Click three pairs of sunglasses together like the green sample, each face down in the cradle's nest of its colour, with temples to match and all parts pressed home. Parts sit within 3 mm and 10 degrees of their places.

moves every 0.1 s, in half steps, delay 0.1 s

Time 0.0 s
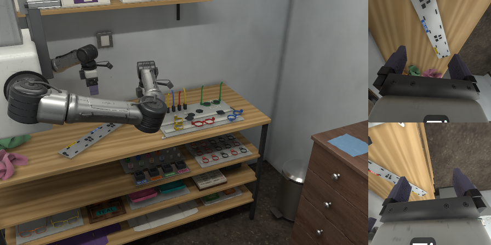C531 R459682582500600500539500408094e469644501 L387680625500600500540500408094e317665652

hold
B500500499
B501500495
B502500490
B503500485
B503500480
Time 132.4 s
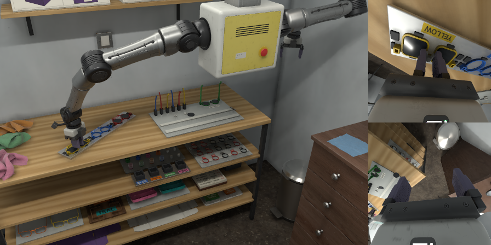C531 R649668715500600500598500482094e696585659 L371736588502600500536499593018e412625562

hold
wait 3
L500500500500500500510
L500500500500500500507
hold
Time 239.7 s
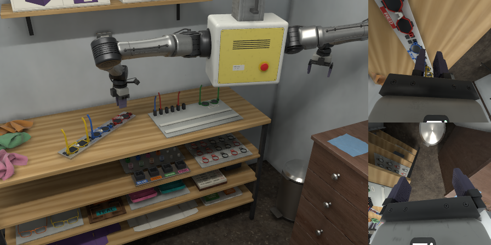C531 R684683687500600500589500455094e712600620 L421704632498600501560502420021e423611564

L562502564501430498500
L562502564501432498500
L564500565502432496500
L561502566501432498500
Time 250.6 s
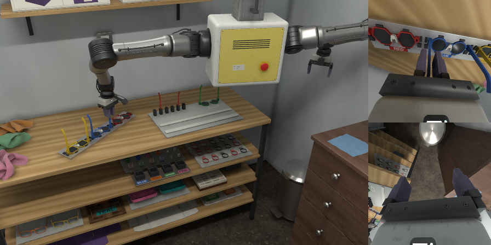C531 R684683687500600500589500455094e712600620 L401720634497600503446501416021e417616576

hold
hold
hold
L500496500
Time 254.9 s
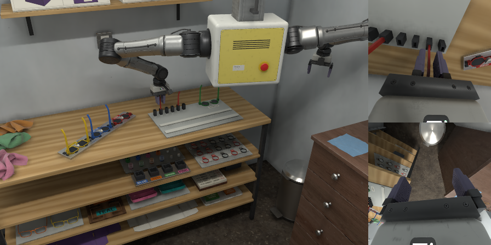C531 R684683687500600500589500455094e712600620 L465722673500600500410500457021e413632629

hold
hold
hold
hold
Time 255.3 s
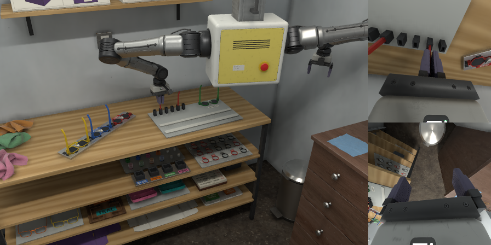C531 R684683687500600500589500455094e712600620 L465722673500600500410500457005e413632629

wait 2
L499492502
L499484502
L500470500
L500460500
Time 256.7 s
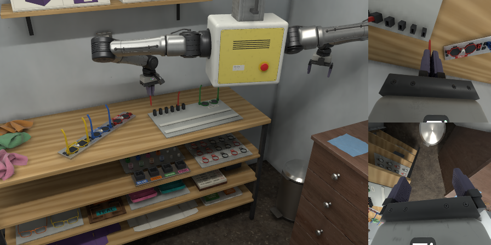C531 R684683687500600500589500455094e712600620 L450705665500600501417500444005e410622604

L390500442501470503500e517480405
L391500444501472503500e521484417
L399502446502472501500e522490429
L407502449502474501500
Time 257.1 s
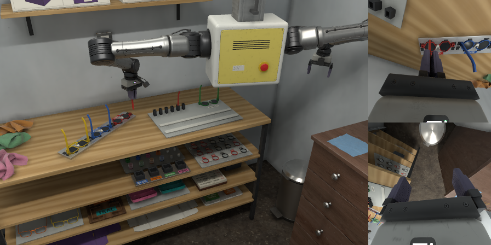C531 R684683687500600500589500455094e712600620 L427704653498600501431499428005e414617583

L419506456501478503500
L433508464499482502500
L453516478500488500500
L471520485500492500500
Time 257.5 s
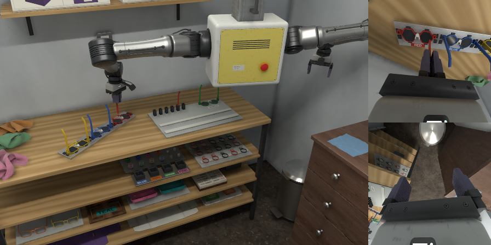C531 R684683687500600500589500455094e712600620 L409705643497600501444500417005e417615575

L488518493
L496514498
L500508500
hold
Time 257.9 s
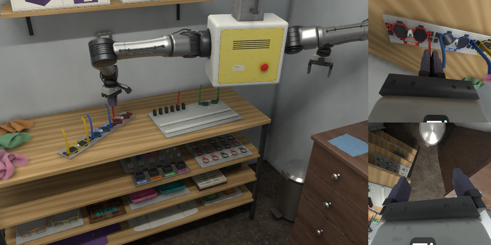C531 R684683687500600500589500455094e712600620 L406709641497600501447500415005e417615575

hold
hold
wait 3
L502510501504500502500
L503520499e499508497
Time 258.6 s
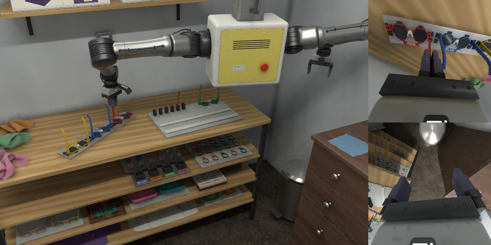C531 R684683687500600500589500455094e712600620 L406710641497600502447500415005e417615576

L503528497503500503500
L500528500
L500524500
L500516500
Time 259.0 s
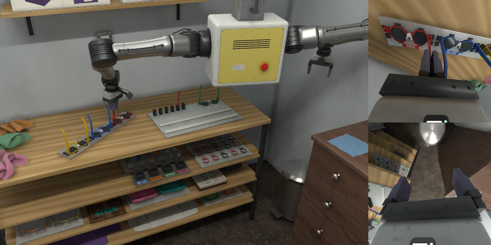C531 R684683687500600500589500455094e712600620 L406715641496600504447501415005e416616577

L501510498
L500508500
L499508502
L499510502
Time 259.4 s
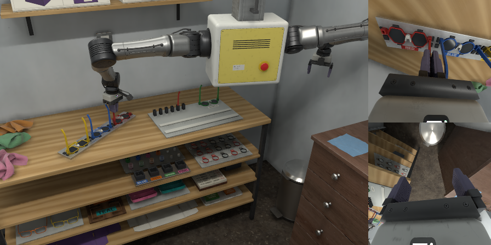C531 R684683687500600500589500455094e712600620 L406718641496600504447501415005e416617579

L500508500
L500506500
L500504500
hold
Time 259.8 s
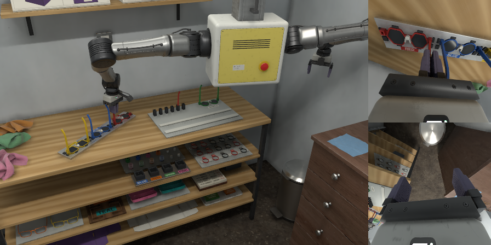C531 R684683687500600500589500455094e712600620 L406719641496600504447501415005e415617580

hold
L501506498
L500510500
L500514500
L500516500
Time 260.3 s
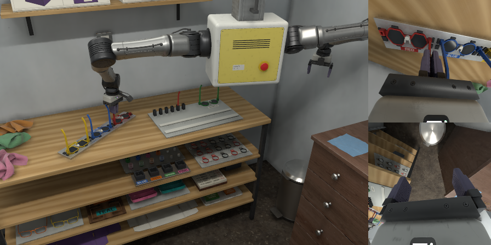C531 R683683687500600500589500455094e712600620 L406719641496600503447501415005e415617580

L500518500500500500500
L500516500
L501510498
L501504498
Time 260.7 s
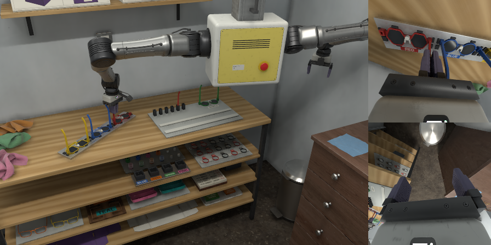C531 R683684687500600500589500455094e712600620 L406719641496600503447501415005e415617581

hold
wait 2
L500504500500500500516
hold
hold
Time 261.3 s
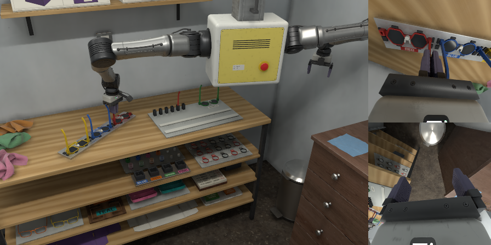C531 R684683687500600500589500455094e712600620 L406719641496600504447501415005e415617580

hold
hold
hold
hold
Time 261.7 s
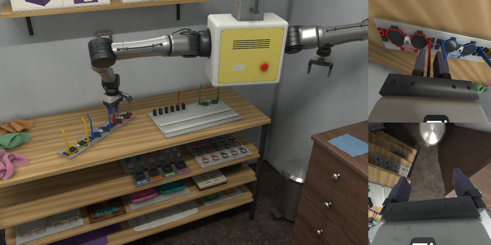C531 R684683687500600500589500455094e712600620 L406720641496600504447501415021e415617581

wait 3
L500494500
L500486500
L500472500
L500452500
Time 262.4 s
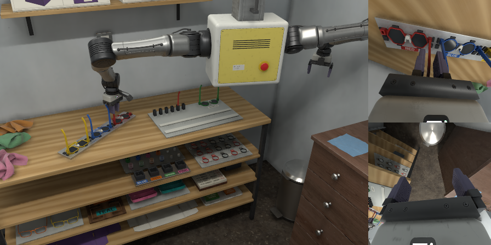C531 R684683687500600500589500455094e712600620 L406718641496600503447501415021e415617580

L507442503500492500500e515492461
L517444507501478498500e514498469
L530458515501464498500e507502483
L542474523501448498500e499504502
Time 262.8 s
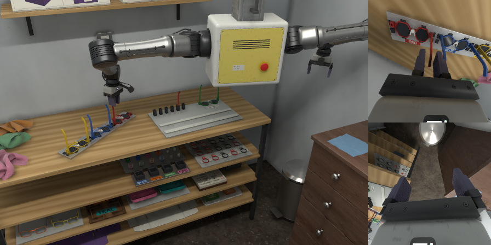C531 R684683687500600500589500455094e712600620 L408706642496600504456501410021e418615573

L549488528502436496500e494508515
L553498529502432496500e489512521
L553502527502432496500
L555502528502430496500
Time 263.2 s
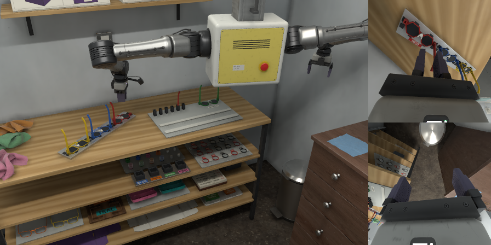C531 R684683687500600500589500455094e712600620 L419704648496600503500503400021e417617575

L555500528502430496500
L553500529502432496500
L553502527501432498500
L555502528499430497500
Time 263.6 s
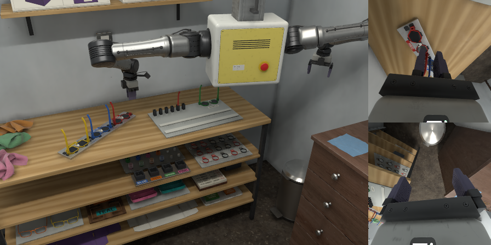C531 R684683687500600500589500455094e712600620 L430704654497600502548503412021e414618582

L555500528500430496500
L553500527502430496500
L553502527501430498500
L555502528499430497500
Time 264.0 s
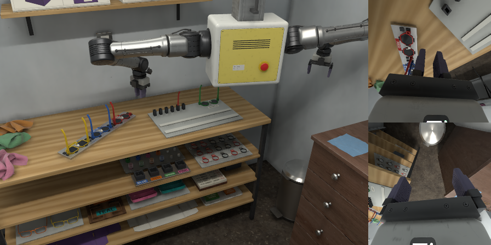C531 R684683687500600500589500455094e712600620 L441704660498600502584502447021e412620592

L555502528499430497500
L553500527499430497500
L553500527501430498500
L556500531501430498500
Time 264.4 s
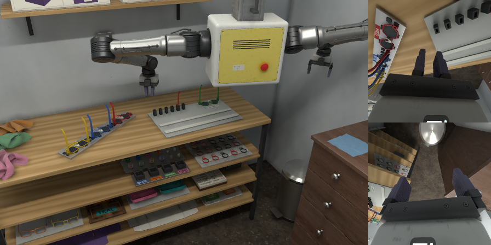C531 R684683687500600500589500455094e712600620 L453705666499600500600501494021e410622605

L566502535501436498500e502506586
L578502540498446499500
L588500549498460499500
L598502551498476499500
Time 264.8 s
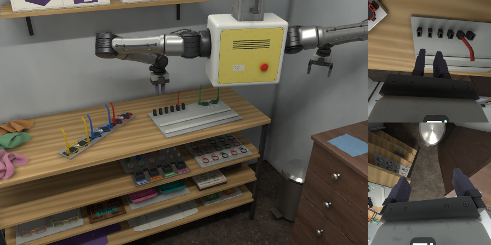C531 R684683687500600500589500455094e712600620 L468705674500600500593500536021e411624623

L592502549501488498500
L580500541e538512599
L557500529e530504572
L536500518
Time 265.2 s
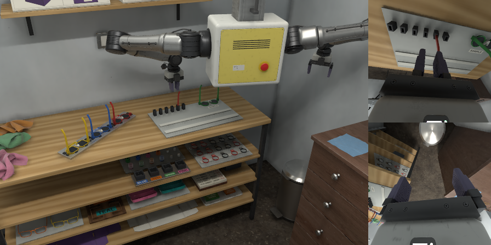C531 R684683687500600500589500455094e712600620 L486705683500600500590500544021e418627647

L518500508500500500500
hold
hold
hold
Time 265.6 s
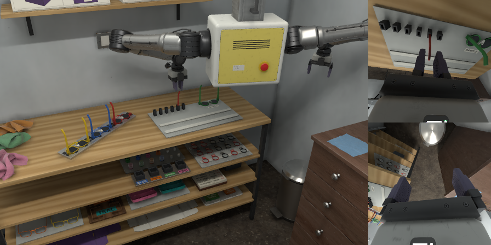C531 R684683687500600500589500455094e712600620 L489705685500600500590500544021e421628653

hold
hold
L499518502
L499538502500502500500
L500556500
